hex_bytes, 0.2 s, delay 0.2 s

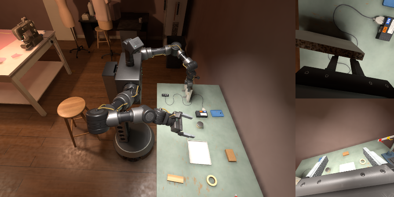R 250 736 446, 93 37 -8, -10 3 -99, 110. L 421 1075 1096, 8 100 0, -4 0 -100, 36. Base. Camera 1247, 0 74 67, 100 0 0

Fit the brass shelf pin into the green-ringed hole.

80080080080080080000071C8047417F6900800791800800800
